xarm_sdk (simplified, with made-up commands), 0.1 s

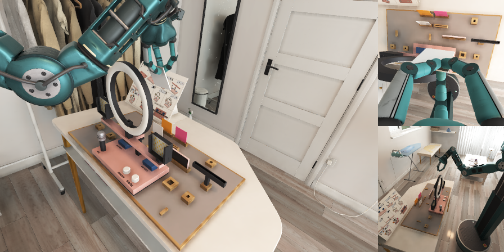R 539 -339 440, 41 1 -91, -72 -62 -33, 1, tips 0 -8 151, 6 4 152, -10 6 152. Base. Camera -12 -557 595, 84 17 -51, 26 -96 11
arm.set_servo_cartesian([539.4, -339.2, 439.7, -160.4, -14.0, -54.3])
arm.set_gripper_position(5)
arm.move_thumb(0.0, -7.6, 151.5)
arm.move_index(6.2, 3.6, 152.0)
arm.move_middle(-9.9, 5.7, 152.2)
base.move(0.0, 0.0, 0.0)

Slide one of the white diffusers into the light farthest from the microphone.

arm.set_servo_cartesian([512.6, -376.1, 410.0, -165.0, -9.3, -56.8])
arm.set_gripper_position(0)
arm.move_thumb(0.0, -0.9, 147.8)
arm.move_index(-3.8, -1.9, 145.6)
arm.move_middle(1.0, -0.7, 146.0)
